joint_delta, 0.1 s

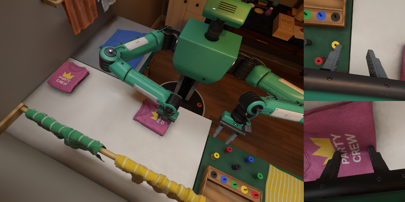R joints 100 26 -101 113 -85 83 -91, 486 -51 820, 0 -5 -100, 7 100 -5, 55. L joints 112 57 -90 126 85 -86 64, 527 225 989, 47 -4 -88, -10 -99 -1, 50. Torso joints 466. Base. Camera 871 -35 1664, -48 -14 -87, -42 90 9

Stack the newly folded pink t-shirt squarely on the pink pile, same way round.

R491493491497488497505500
